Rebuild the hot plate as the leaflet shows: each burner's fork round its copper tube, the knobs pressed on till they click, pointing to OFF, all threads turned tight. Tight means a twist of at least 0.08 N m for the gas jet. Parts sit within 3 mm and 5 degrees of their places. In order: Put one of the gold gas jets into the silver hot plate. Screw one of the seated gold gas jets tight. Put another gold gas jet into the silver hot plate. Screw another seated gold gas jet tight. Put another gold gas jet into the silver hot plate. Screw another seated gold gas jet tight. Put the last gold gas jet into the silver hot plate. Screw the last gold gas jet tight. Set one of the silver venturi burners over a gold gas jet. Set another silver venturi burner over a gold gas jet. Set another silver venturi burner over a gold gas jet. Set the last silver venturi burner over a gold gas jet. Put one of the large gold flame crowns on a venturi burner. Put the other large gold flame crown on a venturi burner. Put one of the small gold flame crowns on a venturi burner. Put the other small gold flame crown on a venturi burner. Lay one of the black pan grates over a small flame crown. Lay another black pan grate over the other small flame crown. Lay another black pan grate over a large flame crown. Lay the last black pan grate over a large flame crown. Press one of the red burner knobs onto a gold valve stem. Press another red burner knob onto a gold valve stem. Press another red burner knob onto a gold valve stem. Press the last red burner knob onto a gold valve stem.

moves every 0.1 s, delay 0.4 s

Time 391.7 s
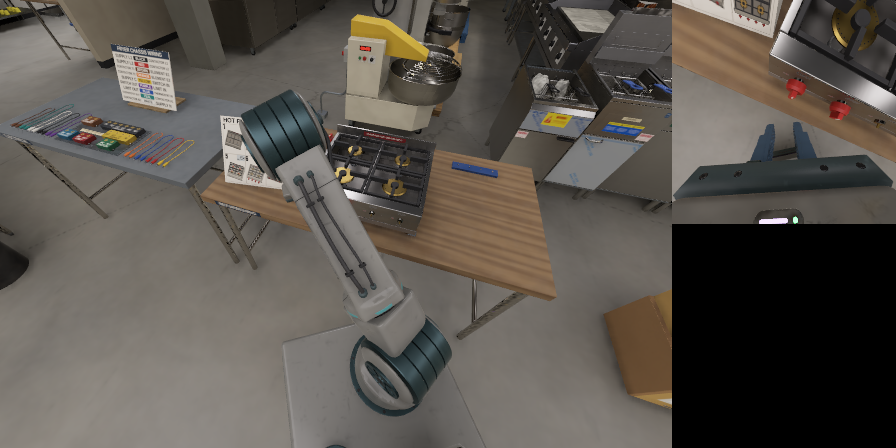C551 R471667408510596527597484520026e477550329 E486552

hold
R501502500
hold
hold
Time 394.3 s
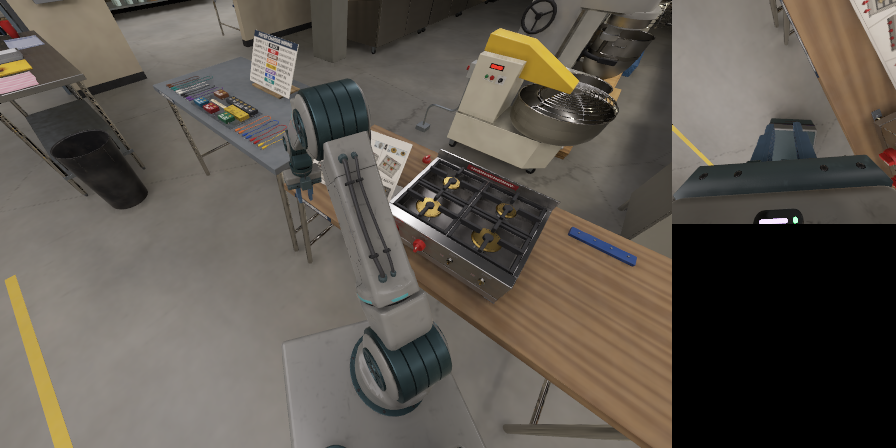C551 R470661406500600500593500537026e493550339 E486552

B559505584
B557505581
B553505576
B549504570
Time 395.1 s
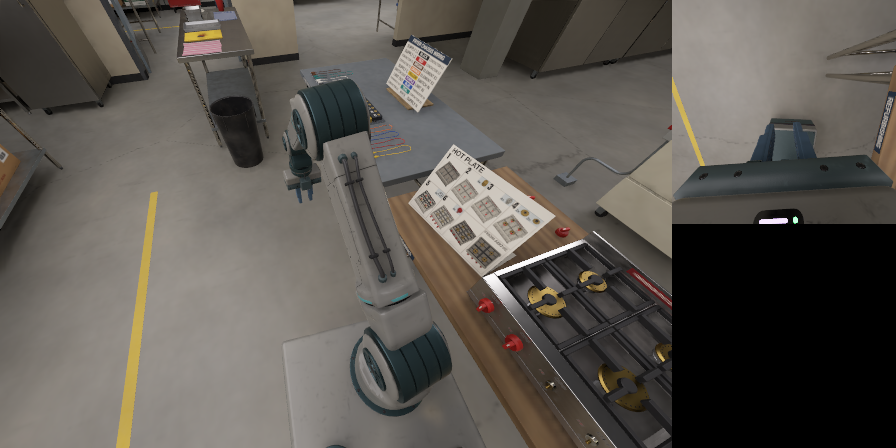C551 R470661406500600500593500537026e493550339 E486552

B523502530
R502500500 B516501520
B509501513
R501500500 B503501504
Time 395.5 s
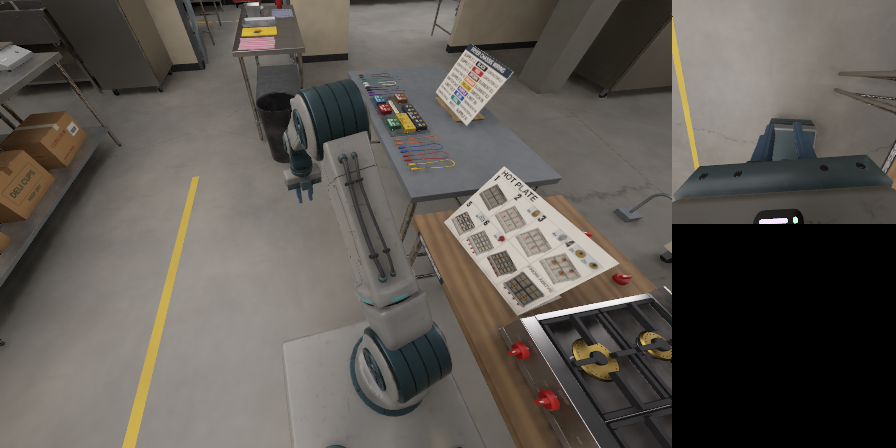C551 R470661406500600500593500537026e493550339 E486552

B502501497
B505501488
B510501477
R501500501 B514501466
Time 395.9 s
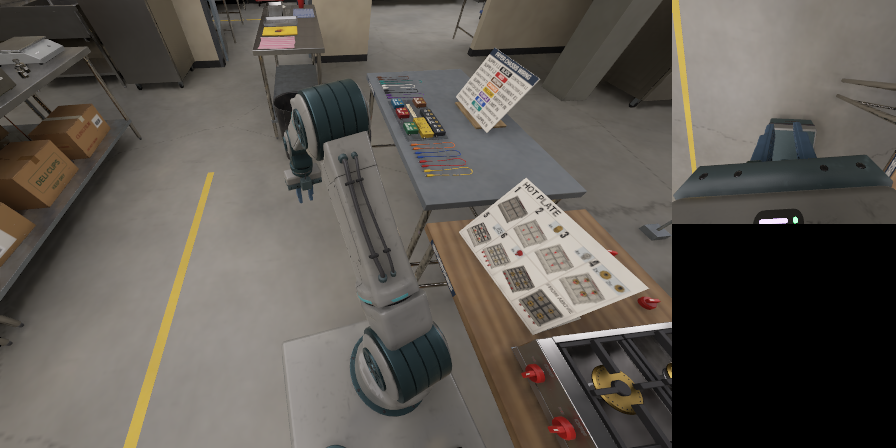C551 R470662406500600500593500537026e493550339 E486552

R502500501 B518500455
B521500446
B525499436
R501500501 B528499429
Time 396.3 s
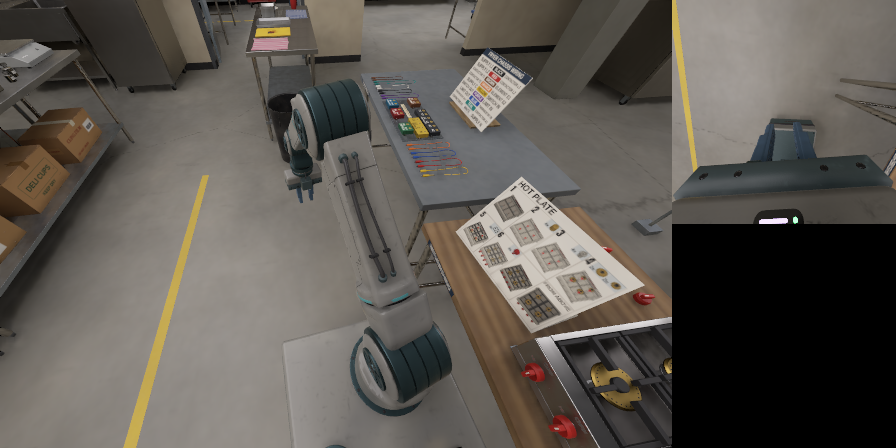C551 R470661406500600500593500537026e494550339 E486552

B530498420
B532498414
R501500500 B534497408
B536497406
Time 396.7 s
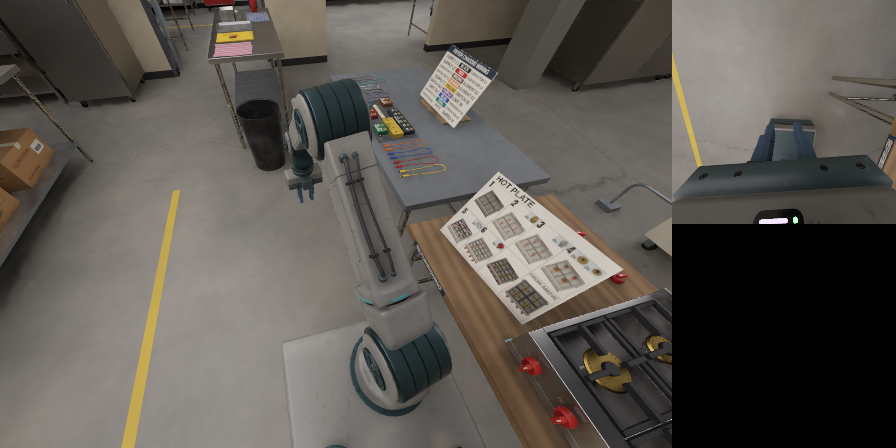C551 R471661406500600500593500537026e494550339 E486552

B538496403
R501500500 B539496402
B540496401
B539495403
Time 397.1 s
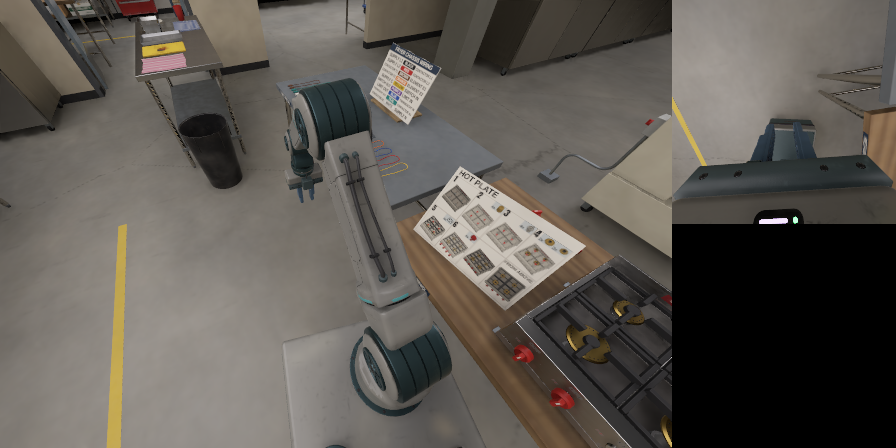C551 R471661406500600500593500537026e494550339 E486552

B539495404
B538495407
B537496413
B536496417
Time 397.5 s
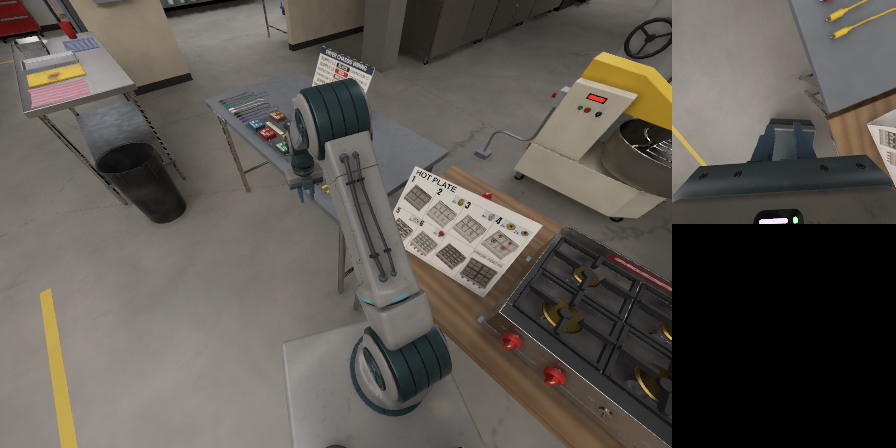C551 R471661406500600500593500537026e494550339 E486552

B534496422
B532496427
R500500500 B529497436
B526497444
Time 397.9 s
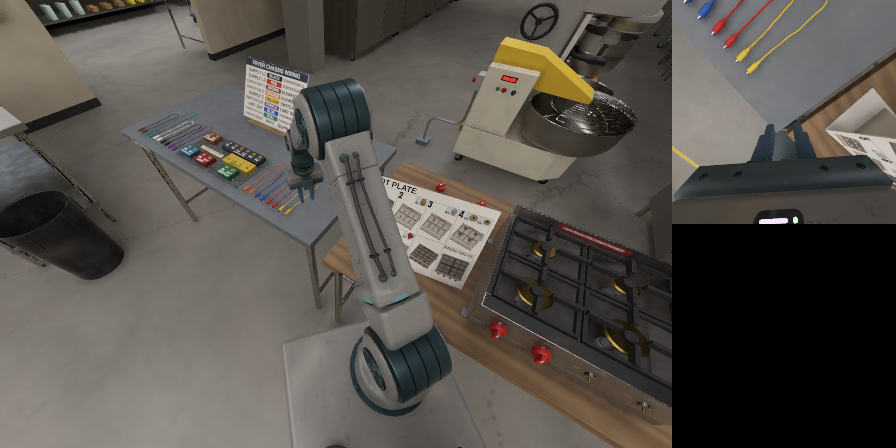C551 R471661406500600500593500537026e494550339 E486552

R499499499 B522497451
B519498457
R500499499 B515498466
R499500499 B512498474
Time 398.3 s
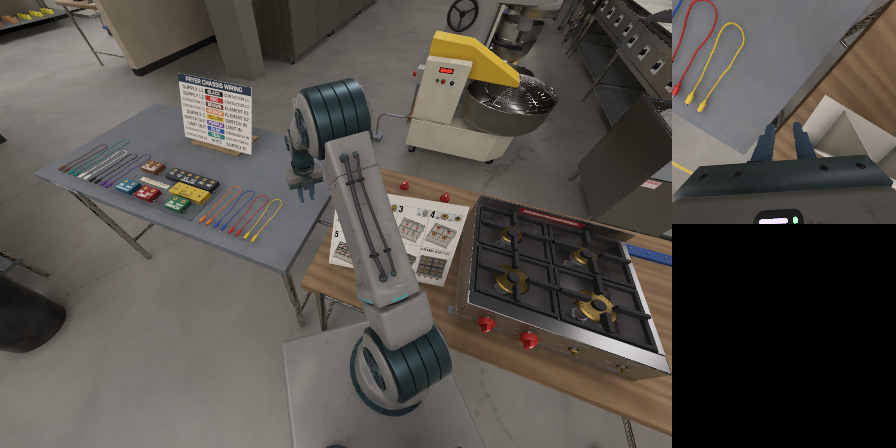C551 R471662406500600500593500537026e494550339 E486552

B508498481
B504498490
R499500499
hold
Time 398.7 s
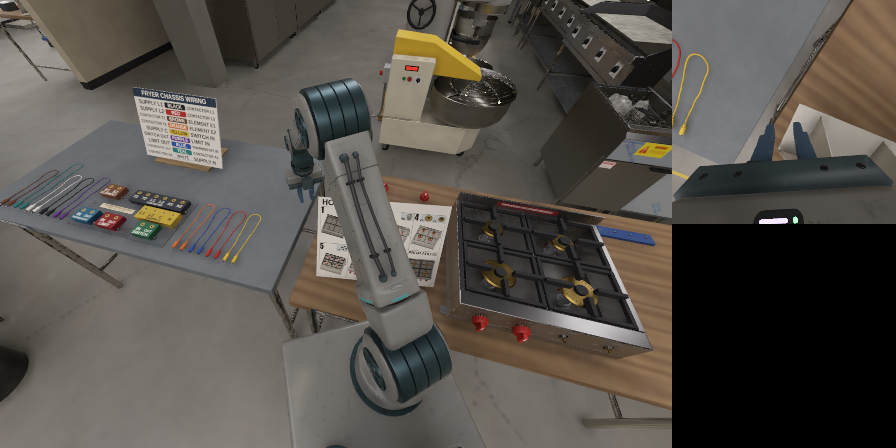C551 R471661406500600500593500537026e494550339 E486552

hold
R501500501
hold
hold
